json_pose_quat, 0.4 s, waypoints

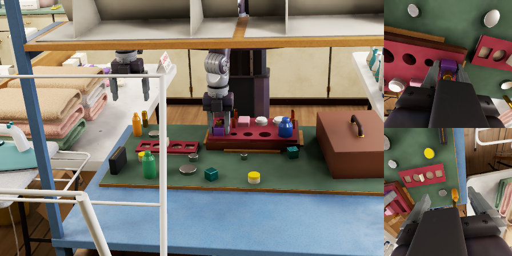R 471 -309 192, 0 0 -100, 0 -100 0, 94. L 448 -27 69, 0 0 -100, 1 -100 0, 43. Base. Camera 1955 171 750, -90 -17 -40, -16 98 -6
{"right": {"position": [0.471, -0.309, 0.192], "rotation": [0.000, -1.000, 0.000, 0.001], "gripper": 0.094}, "left": {"position": [0.448, -0.027, 0.069], "rotation": [0.002, 1.000, 0.003, -0.002], "gripper": 0.043}, "base": [0.000, 0.000, 0.000]}

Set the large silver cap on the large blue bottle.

{"right": {"rotation": [0.000, -1.000, 0.000, 0.000]}, "left": {"position": [0.448, -0.027, 0.076], "rotation": [0.003, 1.000, 0.003, -0.002]}}
